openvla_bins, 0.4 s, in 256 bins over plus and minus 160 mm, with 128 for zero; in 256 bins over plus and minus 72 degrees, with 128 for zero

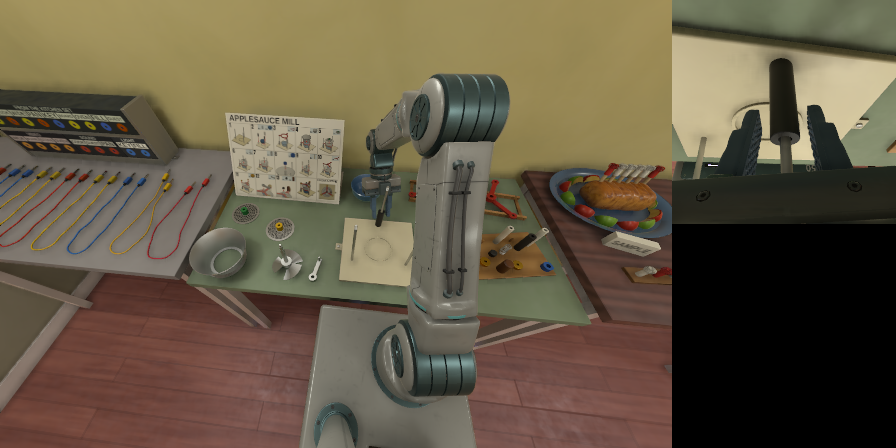R 148 -35 736, 8 90 43, 99 -14 9, 35. Base. Camera 651, 0 -59 -81

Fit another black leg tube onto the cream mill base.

128 103 94 128 128 128 82 128 128 128
